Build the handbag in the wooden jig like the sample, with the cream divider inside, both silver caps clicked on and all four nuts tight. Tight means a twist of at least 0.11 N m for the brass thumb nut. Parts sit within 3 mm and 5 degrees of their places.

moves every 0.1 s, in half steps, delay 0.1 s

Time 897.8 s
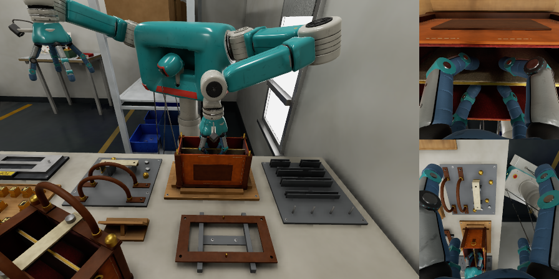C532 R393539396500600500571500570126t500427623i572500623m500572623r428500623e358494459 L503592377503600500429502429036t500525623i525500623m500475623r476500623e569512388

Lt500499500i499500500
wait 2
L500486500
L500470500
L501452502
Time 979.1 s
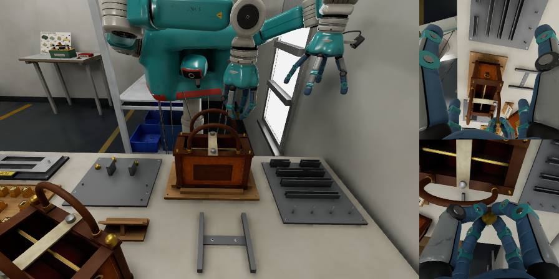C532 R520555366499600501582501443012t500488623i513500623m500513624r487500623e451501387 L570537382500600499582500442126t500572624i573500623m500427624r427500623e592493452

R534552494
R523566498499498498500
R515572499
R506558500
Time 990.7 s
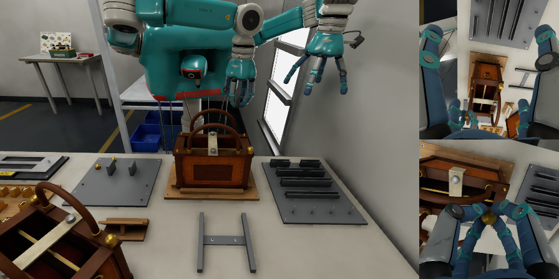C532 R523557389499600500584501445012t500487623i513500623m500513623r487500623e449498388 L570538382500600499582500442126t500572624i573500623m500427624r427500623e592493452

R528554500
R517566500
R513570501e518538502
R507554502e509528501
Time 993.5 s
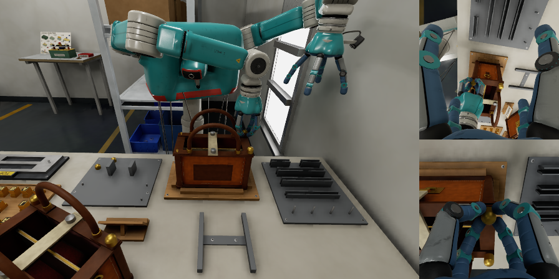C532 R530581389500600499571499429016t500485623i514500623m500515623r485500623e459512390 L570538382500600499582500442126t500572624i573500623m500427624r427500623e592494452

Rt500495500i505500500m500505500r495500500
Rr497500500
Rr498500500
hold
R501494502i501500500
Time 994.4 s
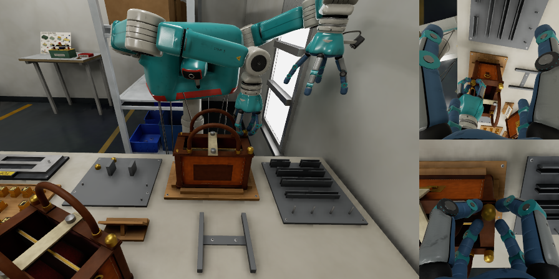C532 R530578389500600499571500429027t500479623i520500623m500520623r480500623e458511390 L570538382500600499582500442126t500572624i573500623m500427624r427500623e592494452

R490424502500498500500
R483424500
R470432499500498500500
R459444498500498500500
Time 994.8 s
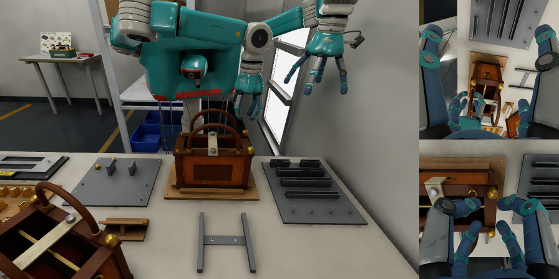C532 R527563389500600499571499430032t500477623i522500623m500523623r477500623e455501390 L570538382500600499582500442126t500572624i573500623m500427624r427500623e592493452

R444458499500496500500
R428470501
R411484501501496502500e418480480
R400494501501494502500e406484482
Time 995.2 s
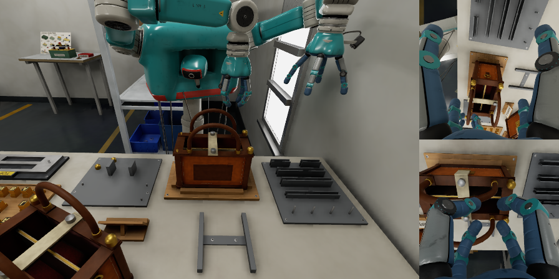C532 R513553388500600499573499432032t500477623i522500623m500523623r477500623e438494385 L570538382500600499582500442126t500572624i573500623m500427624r427500623e592494452

R394498501500494500500e398490485
R398502502500496500500
R414508504500496500500
R429518505501496502500
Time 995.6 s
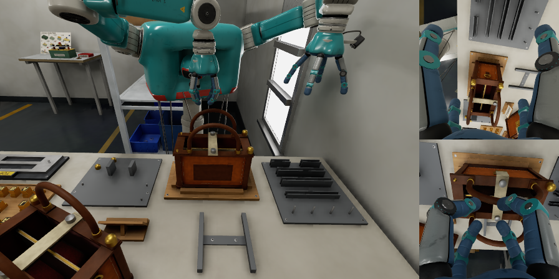C532 R493553388500600499575499434032t500477623i522500623m500523623r477500623e421493383 L570537382500600499582500442126t500572624i573500623m500427624r427500623e592493452

R436532505
R431548504501498502500
R424558507502496499500
R415562508500496500500
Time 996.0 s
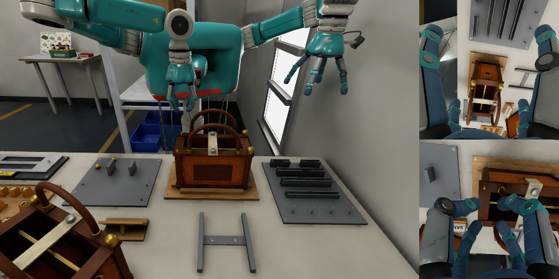C532 R477561389500600499577500436032t500477623i522500623m500523623r477500623e406497383 L570538382500600499582500442126t500572624i573500623m500427624r427500623e592493452

R415562508500496500500e425524515
R416562510500496500500e427522521
R416560510500496500500
R414562511501496502500
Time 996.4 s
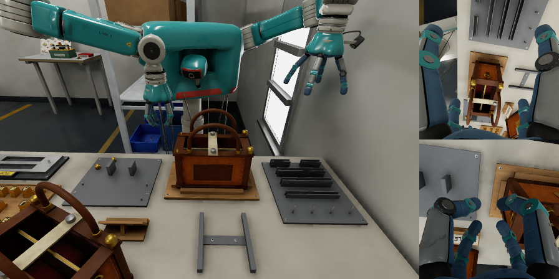C532 R459576391500600499579499438032t500477623i522500623m500523623r477500623e389502386 L570538382500600499582500442126t500572624i573500623m500427624r427500623e592493452

R414562511501496502500
R416560510500496500500
R416560510500496500500
R415560513500496500500
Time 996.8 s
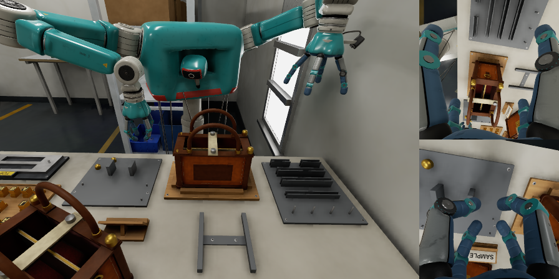C532 R440590393500600500581500441032t500477623i522500623m500523623r477500623e373508394 L570537382500600499582500442126t500572624i573500623m500427624r427500623e592493452

R415560513500496500500
R418558514500496500500
R422556514498496501500
R432550513
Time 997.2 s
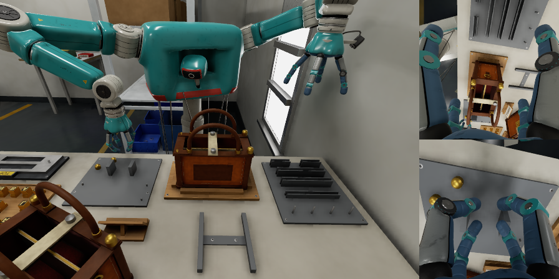C532 R421604396500600500583500444032t500477623i522500623m500523623r477500623e361511404 L570537382500600499582500442126t500572624i573500623m500427624r427500623e592493452

R450536510500498500500
R470522507
R486510503
hold
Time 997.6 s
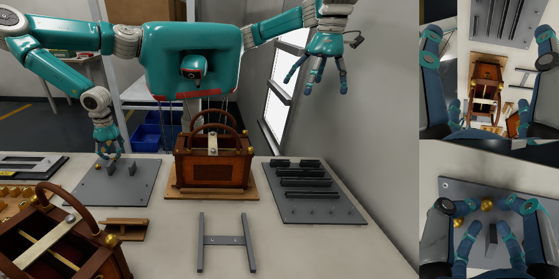C532 R410613398500600500584500445032t500477623i522500623m500523623r477500623e356512410 L570537382500600499582500442126t500572624i573500623m500427624r427500623e592493452

hold
hold
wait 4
R500506500
R501518502
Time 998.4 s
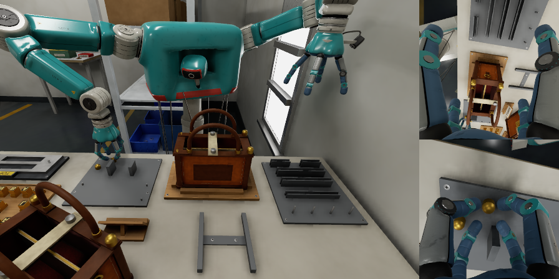C532 R409613398500600500584500445032t500477623i522500623m500523623r477500623e356513409 L570537382500600499582500442126t500572624i573500623m500427624r427500623e592493452

R501522502501498502500
R498520501e510512486
R498510501500500500500e509504490
hold
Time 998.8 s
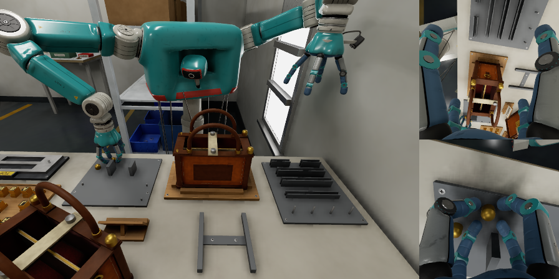C532 R409618398499600500584501446032t500477623i522500623m500523623r477500623e358515407 L570537382500600499582500442126t500572624i573500623m500427624r427500623e592493452

R501498502
Rt500504500i497500500m500496500r504500500
Rt500505500i496500500m500495500r505500500
Ri496500500
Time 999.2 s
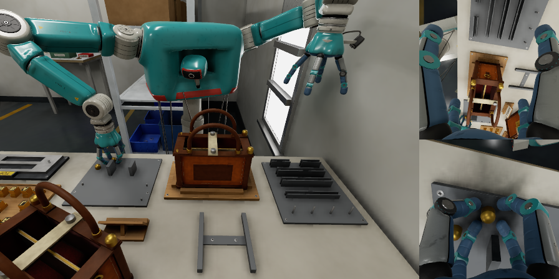C532 R410618398499600500584501446031t500478623i522500623m500523623r478500623e358515407 L570537382500600499582500442126t500572624i573500623m500427624r427500623e592494452

Rt500505500i496500500m500495500r505500500
Rt500505500i496500500m500495500r505500500
Ri496500500m500495500r505500500
Rt500505500i495500500m500495500r505500500
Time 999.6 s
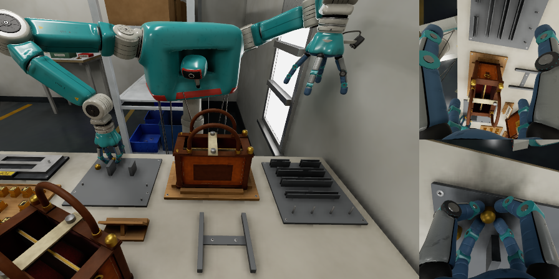C532 R410618398499600500584501446019t500484623i518500623m500517623r483500623e358515407 L570537382500600499582500442126t500572624i573500623m500427624r427500623e592494452

Rt500503500i495500500m500495500r505500500
Rt500499500i495500500m500500499r500500499
Rt500503498i496500498m500494497r505500497
Rt500508496i490500495m500488494r512500494
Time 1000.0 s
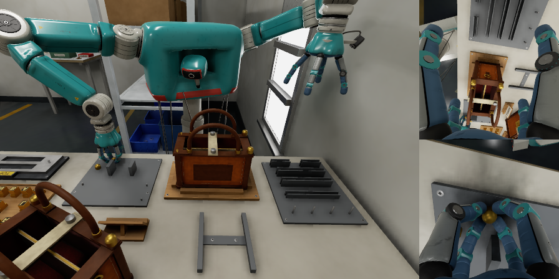C532 R410618398499600500584501446015t500486624i514500624m500515624r486500624e358515407 L570537382500600499582500442126t500572624i573500623m500427624r427500623e592494452

Rt500512494i487500492m500484492r516500492
R498496501t500509496i490500494m500488494r513500494
R498484501i490500494m500488494
R502470499
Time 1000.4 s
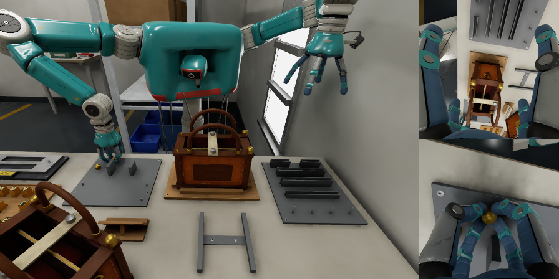C532 R409618398499600500584501446013t500487623i513500623m500514623r487500623e358515407 L570538382500600499582500442126t500572624i573500623m500427624r427500623e592494452

R515454494
R531442486
R551436477
R567434468
